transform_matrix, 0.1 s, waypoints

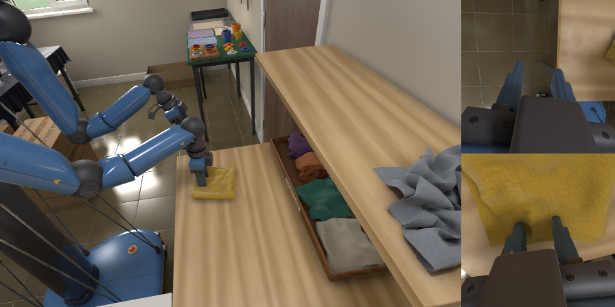R 526 55 15, 0 0 -100, -20 -98 0, 38. L 493 276 90, 41 -6 -91, -16 -99 0, 40. Base. Camera 590 -596 668, 5 76 -65, 99 -13 -8
right matrix: 0.980 -0.197 -0.004 0.526 -0.197 -0.980 0.002 0.055 -0.004 -0.001 -1.000 0.015; gripper: 0.038
left matrix: 0.896 -0.159 0.415 0.493 -0.146 -0.987 -0.064 0.276 0.420 -0.003 -0.908 0.090; gripper: 0.040
base: 0.000 0.000 0.000

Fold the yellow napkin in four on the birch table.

right matrix: 0.981 -0.196 -0.004 0.526 -0.196 -0.981 0.002 0.057 -0.004 -0.001 -1.000 0.012; gripper: 0.048
left matrix: 0.896 -0.159 0.414 0.493 -0.146 -0.987 -0.064 0.277 0.419 -0.003 -0.908 0.090
